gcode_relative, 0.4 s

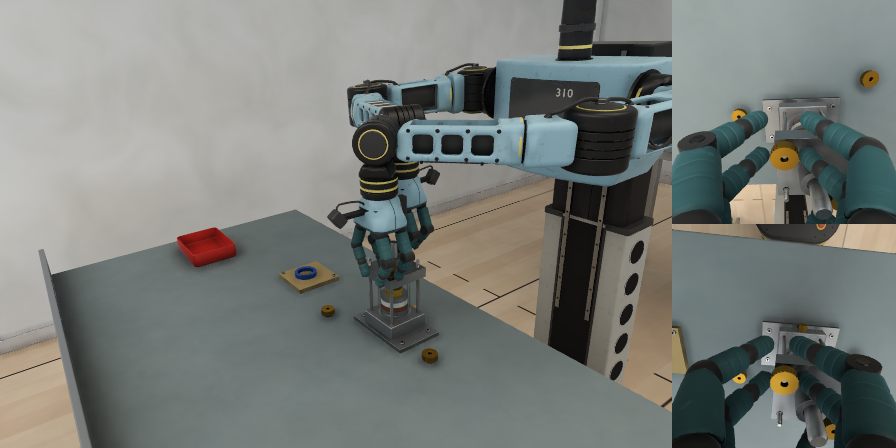R 473 -35 144, 0 0 -100, -9 100 0, 12, tips 19 -16 130, 19 12 128, -19 18 131, -19 -18 131. L 571 26 144, 0 0 -100, -6 -100 0, 26, tips 19 21 131, 19 -21 131, -19 -21 131, -19 22 131. Base. Camera 1025 622 530, -49 -79 -37, -83 55 -6

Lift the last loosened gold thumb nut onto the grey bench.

T1 G91 G1 X-0.3 Y1.0 Z0.1 A0.0 B0.1 C-1.2 S0.0
T1 M100 (thumb) 0.0 7.8 -3.4
T1 M100 (index) 0.0 -13.1 -6.0
T1 M100 (middle) 0.0 -13.9 -8.2
T1 M100 (ring) 0.0 13.7 -8.1
T2 G91 G1 X0.6 Y-1.5 Z-0.7 A0.1 B0.1 C-1.1 S14.0
T2 M100 (thumb) 0.0 -1.6 -1.0
T2 M100 (index) 0.0 3.1 -1.0
T2 M100 (middle) 0.0 2.7 -0.9
T2 M100 (ring) 0.0 -2.4 -0.8
